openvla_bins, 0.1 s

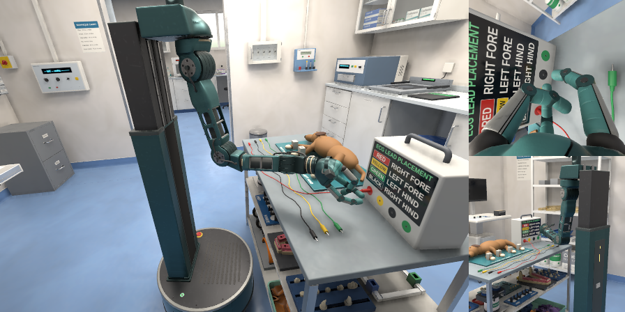R 391 122 658, 75 61 -26, -32 68 66, 27, tips 0 29 106, 16 9 152, -15 9 152. Base. Camera 518, -5 -91 -42

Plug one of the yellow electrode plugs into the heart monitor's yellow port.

120 132 121 129 141 132 46 128 128 128 128 128 128 128 128 128 128 128 128
